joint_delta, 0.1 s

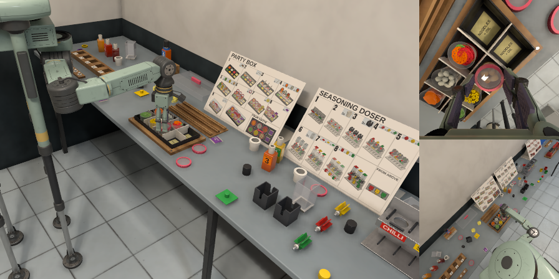R joints 101 93 -83 111 -85 96 49, 550 -327 66, 0 0 -100, -62 -79 0, 57. Torso joints 615. Base. Camera 63 -1466 819, 44 71 -55, 87 -49 7

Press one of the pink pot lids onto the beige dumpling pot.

R501500493501498493500482 T498 B500500500
